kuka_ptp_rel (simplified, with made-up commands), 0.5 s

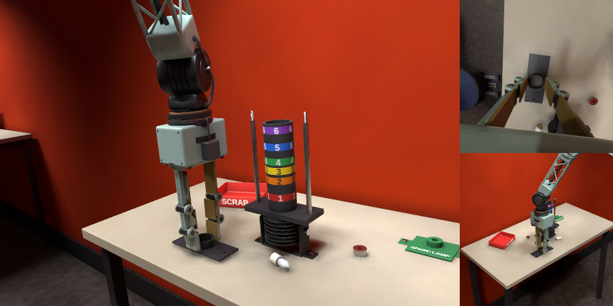R joints -25 57 94 0 30 -64, 788 360 35, 0 0 -100, 100 -1 0, 47. Torso joints 153. Camera 296 -209 378, 70 67 -22, 67 -73 -9

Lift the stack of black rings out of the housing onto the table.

PTP_REL {A1 -0.01, A2 -0.04, A3 -0.10, A4 0.03, A5 0.22, A6 -0.01}
GRIP(61.9)
